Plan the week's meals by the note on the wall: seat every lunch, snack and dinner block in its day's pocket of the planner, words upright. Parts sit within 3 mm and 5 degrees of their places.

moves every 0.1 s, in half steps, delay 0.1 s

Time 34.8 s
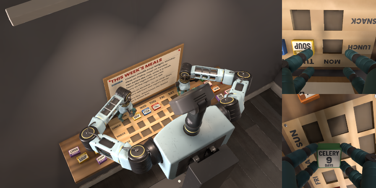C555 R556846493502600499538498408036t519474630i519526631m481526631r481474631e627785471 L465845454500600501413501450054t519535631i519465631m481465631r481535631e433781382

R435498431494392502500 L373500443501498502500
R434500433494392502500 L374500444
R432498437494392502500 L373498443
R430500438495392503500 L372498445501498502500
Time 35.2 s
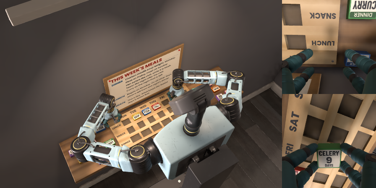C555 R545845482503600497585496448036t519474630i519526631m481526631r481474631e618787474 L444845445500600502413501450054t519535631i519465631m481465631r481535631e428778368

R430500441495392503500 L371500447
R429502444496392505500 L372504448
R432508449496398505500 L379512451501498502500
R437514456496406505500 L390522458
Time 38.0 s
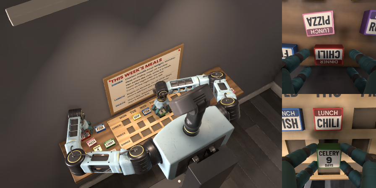C555 R524852467503600497587499549036t519474630i519526631m481526631r481474631e599792476 L408854431498600503414500449066t519542631i519459631m481459631r481541631e427778358

R502524499 L504524499
R502520499 L504522499
R502516499 L504520499e501500509
hold
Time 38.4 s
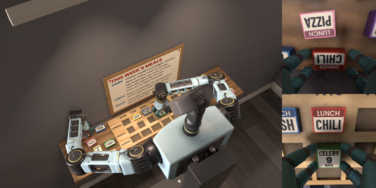C555 R524856467503600497586499550036t519474630i519526631m481526631r481474631e598793475 L408858431498600503415500448066t519542631i519459631m481459631r481541631e427780359

hold
hold
hold
Rt500513497i500478493m500478493r500522493 Lt500497500i500503500m500502500r500497500
Rt500506499i500490498m500490498r500510498 L502498499t500494500i500505500m500505500r500495500
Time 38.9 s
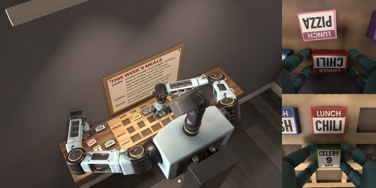C555 R524857467503600497586499550036t519474630i519526631m481526631r481474631e598793475 L408859431498600503415500448066t519542631i519459631m481459631r481541631e427779359

Rt500499500i500501500m500501500r500499500 Li500505500r500495500
Rt500498500i500503500m500503500r500498500 Lt500495500i500505500m500505500r500495500
Rt500496500i500504500m500504500r500496500 Lt500499500i500501500m500505500r500495500
Lt500498500i500503500m500503500r500497500
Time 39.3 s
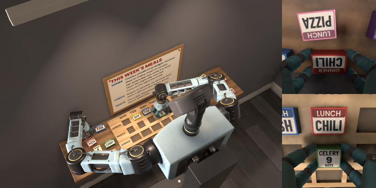C555 R524857467503600497586499550041t519472630i519529631m481529631r481472631e598793475 L408859431498600503415500448057t519536631i519463631m481463631r481537631e427779359

Ri500503500m500503500r500497500 Lt500491499i500513498m500513498r500487498
Rt500498500 Lt500485498i500523496m500522496r500478496
Rr500498500 Lt500483497i500527494m500527494r500474494
R504486499 L502484499
R504466499 L503464498
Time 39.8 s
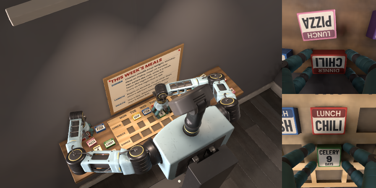C555 R524857467503600497586499550048t519469630i519532631m481532631r481468631e598793475 L408859431498600503415500448054t519535631i519464631m481465631r481535631e427779359

R514450507t500499501 L517444501
R528444517 L538432503
R560452539 L578434508
R590462563500502500500 L620446514500502500500
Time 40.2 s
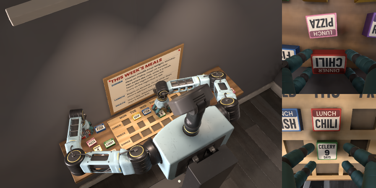C555 R526849469503600497586499550049t519467631i519532631m481532631r481468631e603789477 L411850431498600503415500448054t519535631i519464631m481465631r481535631e426776356

R615476579501502502500 L654464518
R629488589 L672482520
R633496592503502501500 L679492520
R634498593 L681498519
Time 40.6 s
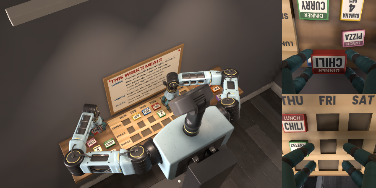C555 R545845482502600497587500549049t519467631i519532631m481532631r481468631e622783474 L435845435497600503414499449054t519535631i519464631m481465631r481535631e427777359

R633498592 L681500519501502497500e515524574
R633498592503502501500 L680500517e522524587
R634498593 L680500517
R634498593503502501500 L678500519499502498500
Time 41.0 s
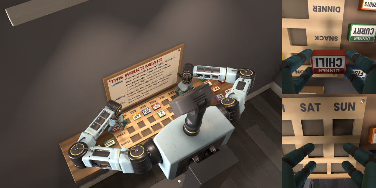C555 R567845497501600498587500549049t519467631i519532631m481532631r481468631e637777467 L465845438498600503414500449054t519535631i519464631m481465631r481535631e430781372

R634498593503502501500 L678500519
R631502593503502501500 L676502520500504500500e587592598
R627510586503502501500 L670508517e618636573
R618518580503502501500 L659516515e639650550
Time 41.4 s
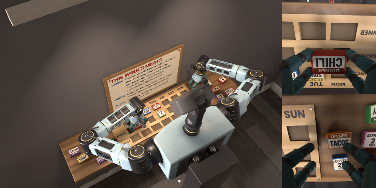C555 R589845513500600499588500548049t519467631i519532631m481532631r481468631e644773462 L494845442497600503413499451054t519535631i519464631m481465631r481535631e443793389

R596528566 L629524510e625616530
R569538546 L593532506e592574516
R539534527 L554528502e554540505
hold
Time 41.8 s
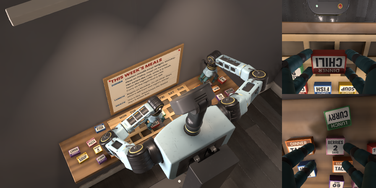C555 R605851524500600499588501547049t519467631i519532631m481532631r481468631e643773462 L515849444497600503413499450054t519535631i519464631m481465631r481535631e460809393

R503508501
L501502497502500499500
hold
hold
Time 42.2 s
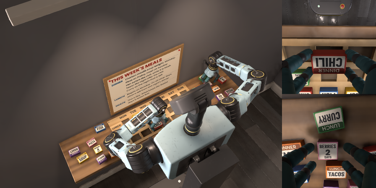C555 R606853525500600500588500547049t519467631i519532631m481532631r481468631e643774462 L517851444498600503413500451054t519535631i519464631m481465631r481535631e461810393

hold
hold
R495496496 L495500496
L494500494
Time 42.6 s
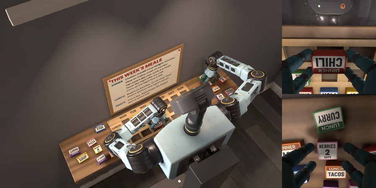C555 R606853525500600500588500547049t519467631i519532631m481532631r481468631e643774462 L517851444498600503413500451054t519535631i519464631m481465631r481535631e461810393

R495496496
hold
hold
hold
R501508497 L500508500500502500500
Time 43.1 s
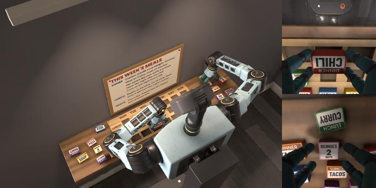C555 R605852525500600500588500547049t519467631i519532631m481532631r481468631e643774463 L516851444498600503413500451054t519535631i519464631m481465631r481535631e461810392

R499518496 L500518500
R499526496 L500524500
R498526497 L500524500
R498524497 L499520498
